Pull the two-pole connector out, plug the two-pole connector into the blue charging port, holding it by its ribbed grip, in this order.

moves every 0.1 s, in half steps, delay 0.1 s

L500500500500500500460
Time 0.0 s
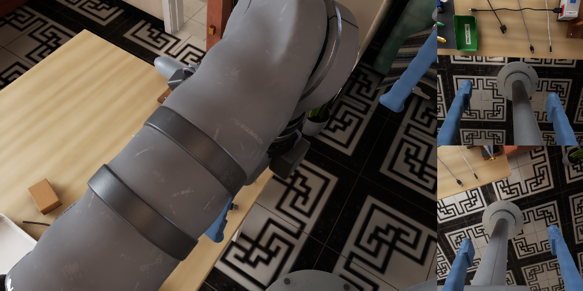C557 R580598346500600500567500574124e641551400 L514607301500600500566500575124e469566235

L493512510501494496460
L483530526501484490460
L469558551502466482460
L455584576504450474460
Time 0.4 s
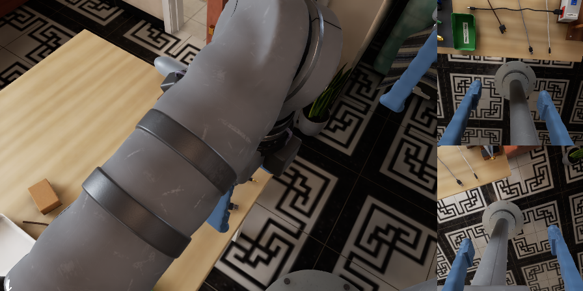C557 R580598346500600500567500574124e641552400 L513609303502600500564498577095e469567235

L446604594504438466460
L441614603506430462460
L442618606506426462476
L445616609508424461500
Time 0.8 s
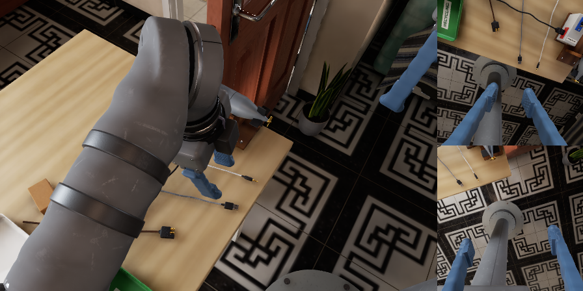C557 R580598346500600500567500574124e641551400 L504626318521597506531488594038e468580236

L450616608508424461500
L452612607508422461500
L458610602508422461500
L465606600508420461500
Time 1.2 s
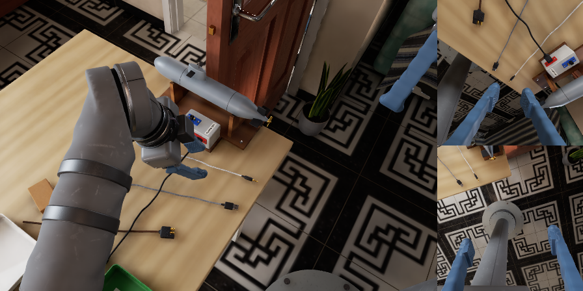C557 R580598346500600500567500574124e641551400 L496645336537590521485483598037e469595239

L472604598509420459500
L478600596509420459500
L487592588508426461500
L497580577507434464500e541592504
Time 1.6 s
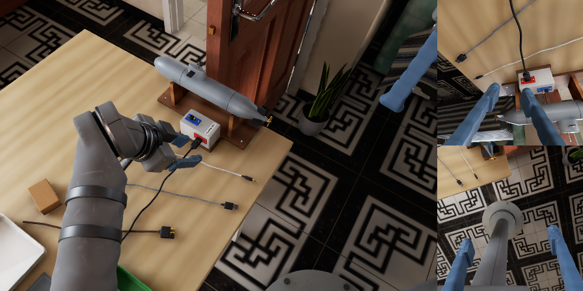C557 R580598346500600500567500574124e641551400 L492660350543581539447488584037e473611241

L505566564506444473500
L511552552505456478500
L510536535504470487500
hold
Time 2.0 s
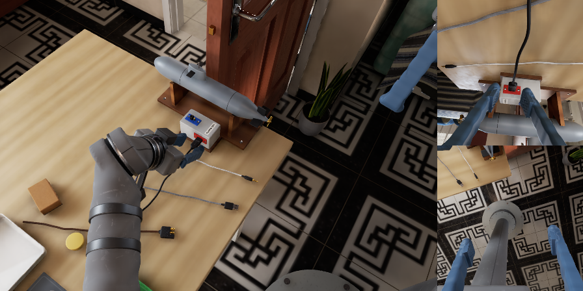C557 R580598346500600500567500574124e641551400 L492672361541573555421498561037e479624243

L503506509
hold
hold
L500500500
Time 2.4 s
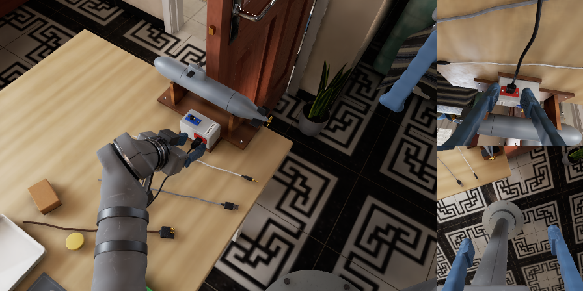C557 R580598346500600500567500574124e641552400 L493674363539571559417500556037e481627243

L499502502
L502512507
L506520514
L509524518
L510522516
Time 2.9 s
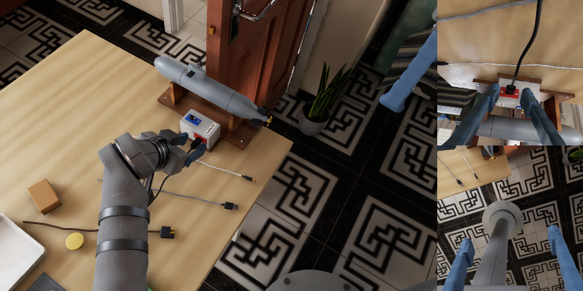C557 R580598346500600500567500574124e641551400 L493676364540571559417500556037e481627244

L507516511
hold
hold
hold
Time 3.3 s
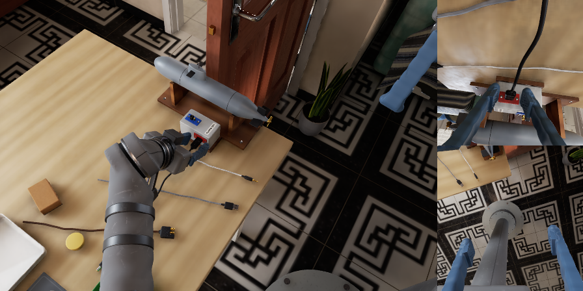C557 R580598346500600500567500574124e641551400 L495679366540571559417500556037e482629246

L500500500500500500464
hold
hold
hold
hold
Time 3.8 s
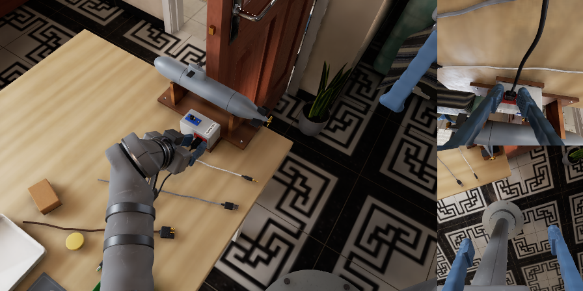C557 R580598346500600500567500574124e641551400 L495679366539571559417500556016e482629246

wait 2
L497500497
L492500493500498500500
L487500488
L484500483
L481500479
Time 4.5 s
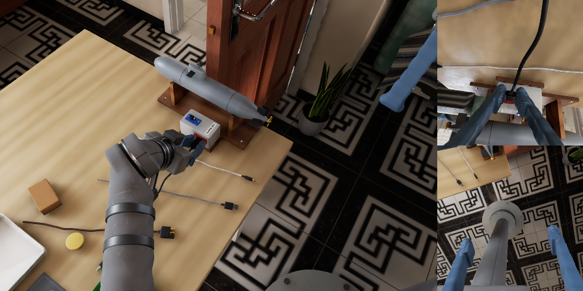C557 R580598347500600500567500574124e641552400 L495679366540570559417500556015e482629246

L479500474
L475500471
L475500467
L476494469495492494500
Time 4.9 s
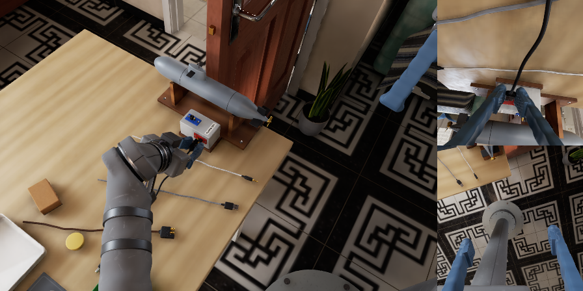C557 R580598347500600500567500575124e641551400 L493679364539570559417500555015e482629244

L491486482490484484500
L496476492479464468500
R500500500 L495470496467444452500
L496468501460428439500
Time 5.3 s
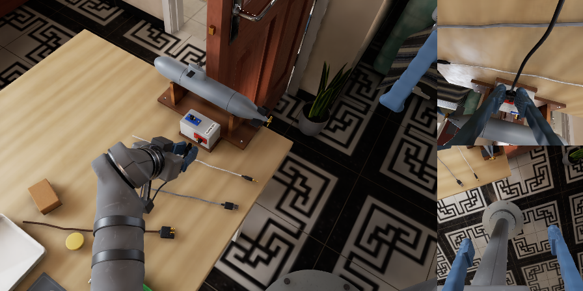C557 R580598346500600500567500574124e641552400 L490677361539571559411513544015e481628240

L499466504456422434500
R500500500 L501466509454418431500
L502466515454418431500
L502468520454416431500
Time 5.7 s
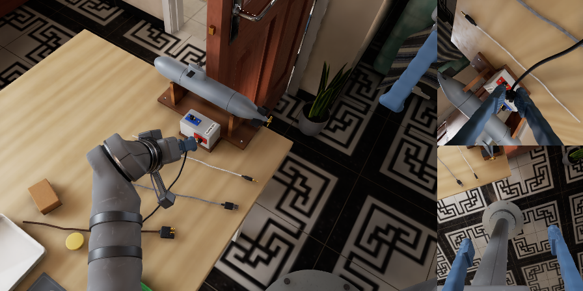C557 R580598346500600500567500574124e641551400 L490671361539571559414551496015e481627241

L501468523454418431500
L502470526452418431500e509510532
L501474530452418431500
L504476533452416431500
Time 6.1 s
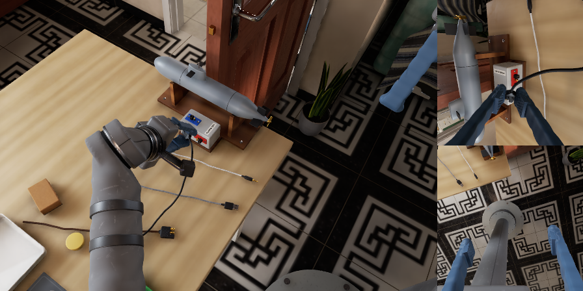C557 R580598347500600500567500574124e641551400 L490666365540571559453571447015e481628245

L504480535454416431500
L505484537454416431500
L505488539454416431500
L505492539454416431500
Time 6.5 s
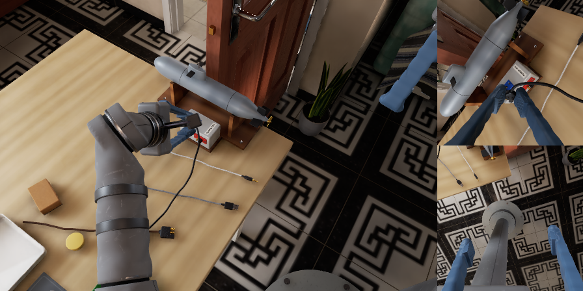C557 R580598346500600500567500574124e641551400 L491663371539570559512560421015e484630251

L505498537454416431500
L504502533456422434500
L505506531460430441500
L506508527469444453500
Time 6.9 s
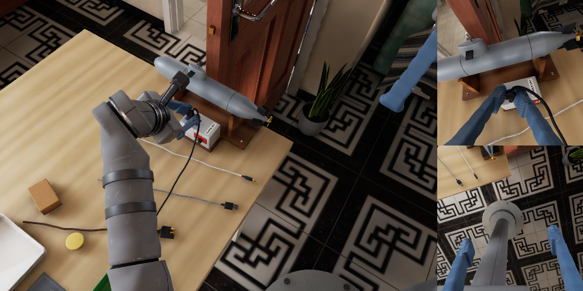C557 R580598346500600500567500574124e641551400 L492662376539571559560529425015e487632258

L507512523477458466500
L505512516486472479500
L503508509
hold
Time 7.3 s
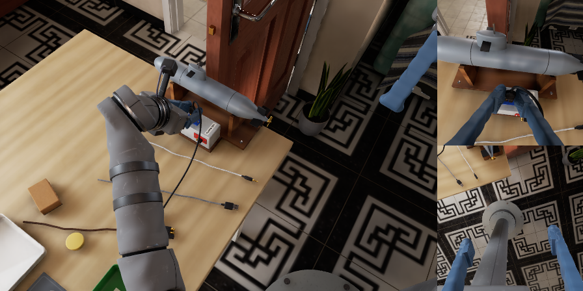C557 R580598347500600500567500574124e641551400 L493664380539571559582502442015e489634263

hold
hold
L500500500506500494500
L500502500514498490500
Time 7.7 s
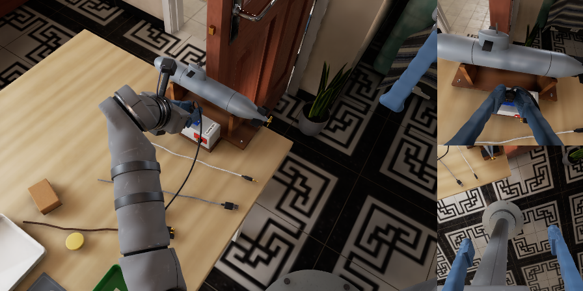C557 R580598347500600500567500574124e641551400 L493664381539571559583501445015e490634263

L500502500517496484500e524536482
L502502501519496485500
L502504501514498490500
L500506500
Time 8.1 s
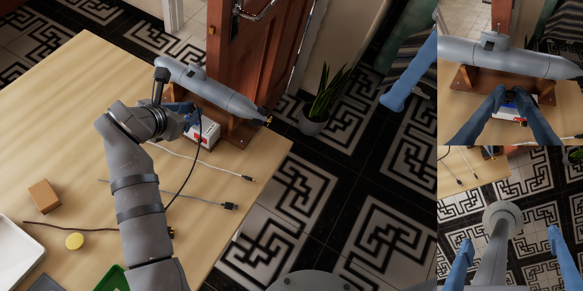C557 R580598347500600500567500574124e641552400 L493665381543562566584499446015e493638261

L500508500503500497500
L500508500
L500510500
L500510500
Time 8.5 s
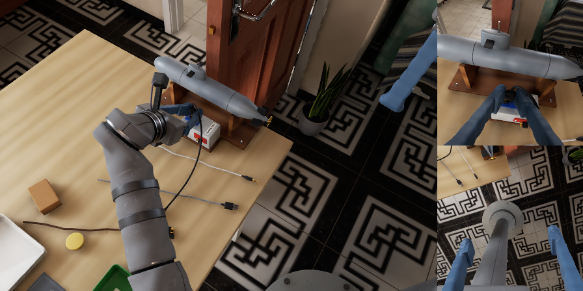C557 R580598347500600500567500574124e641552400 L493666381544559567584498446015e494640260

L500514500
L501520498499500502500
L501526496
L501530496499500502500
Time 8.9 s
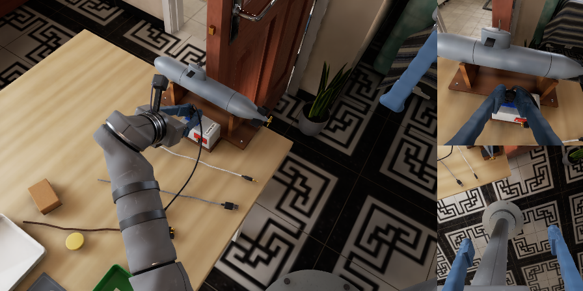C557 R580598346500600500567500574124e641551400 L493667381544559568584499446015e495641260

L501534496
L501538496
L501542496
L501542496
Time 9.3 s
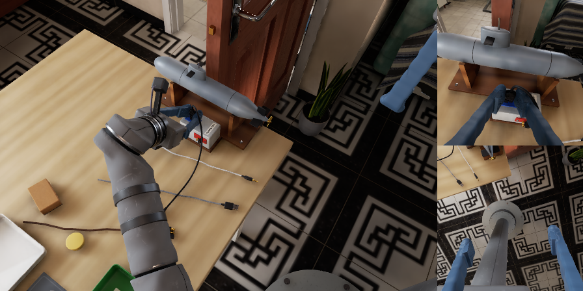C557 R580598346500600500567500574124e641551400 L493667381544558569584500446015e495642260

L501534496
L501520498
L501504498
L500496500
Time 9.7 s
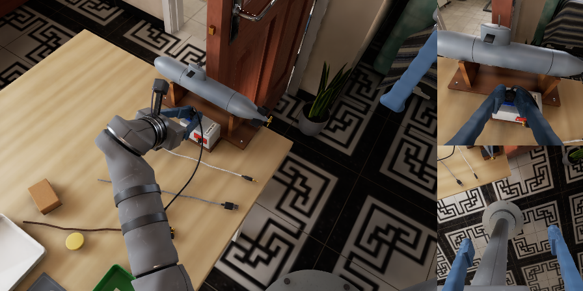C557 R580598346500600500567500574124e641551400 L493668381544558569584500446015e495642260

L500494500
hold
hold
L500492500500500500523
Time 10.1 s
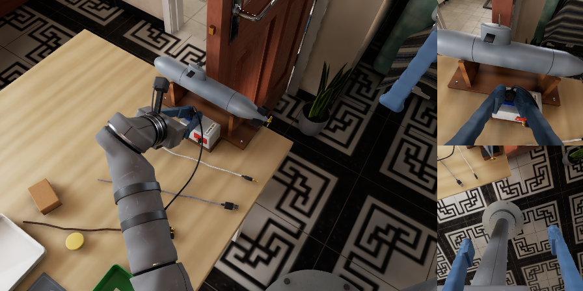C557 R580598347500600500567500574124e641551400 L493669381543560568584500446015e495641260

hold
hold
hold
hold
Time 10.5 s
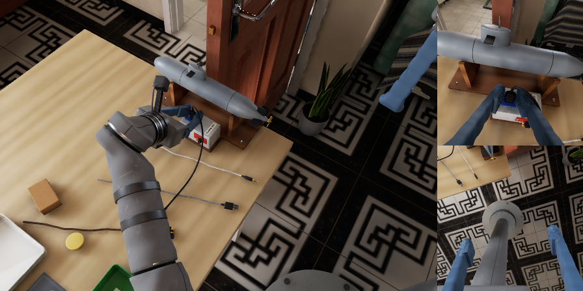C557 R580598347500600500567500574124e641551400 L493668381543560568584500446019e495641260

hold
L499502496
L493496483
L485486468
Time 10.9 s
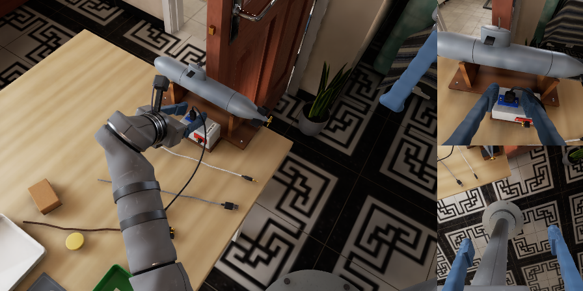C557 R580598347500600500567500574124e641551400 L493667381543560568584500446039e495641260

L476470444
L471456426
L468444415
L470436413
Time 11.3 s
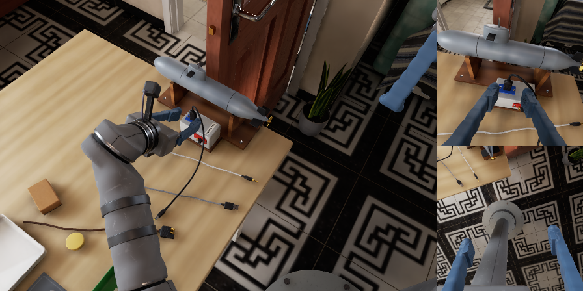C557 R580598347500600500567500574124e641552400 L489662372543560568584500446039e492640253

L476436423
L481442433
L486452450
L491464462
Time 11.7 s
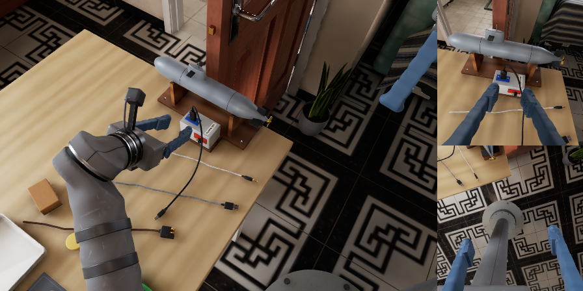C557 R580598347500600500567500574124e641552400 L485652359543560568585500447039e487636241

L494478477
hold
hold
hold
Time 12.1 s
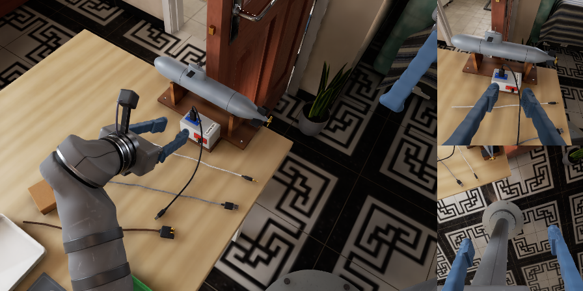C557 R580598346500600500567500574124e641552400 L484649355543560568584500446039e486634237

hold
hold
hold
hold
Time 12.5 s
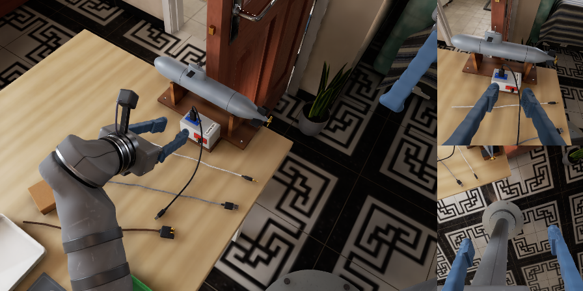C557 R580598346500600500567500574124e641551400 L484649355543560568584500446039e486634237

hold
hold
hold
hold
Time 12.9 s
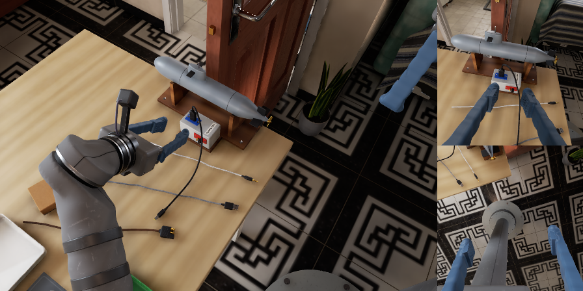C557 R580598346500600500567500574124e641551400 L484649355543560568584500446039e486634237

done
